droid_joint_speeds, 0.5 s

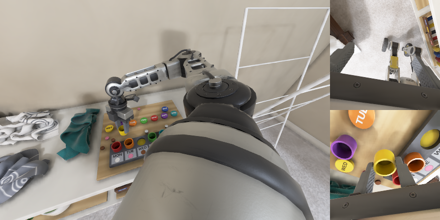R joints 73 71 -87 113 -93 72 -44, 386 -287 74, 2 17 -98, -100 9 0, 39. L joints -25 126 40 115 123 -85 44, 362 269 305, 0 0 -100, 0 -100 0, 110. Torso joints 413. Base. Head -66 43. Camera 74 -76 492, 30 -67 -68, -91 -41 0

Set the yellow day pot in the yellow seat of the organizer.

[-0.08, 0.46, 0.02, 0.65, -0.15, -0.08, 0.55, 0.68, 0.00, 0.00, 0.00, 0.00, 0.00, 0.00, 0.00, 0.00, 0.000, 0.000, 0.000, 0.000, 0.00, 0.00]
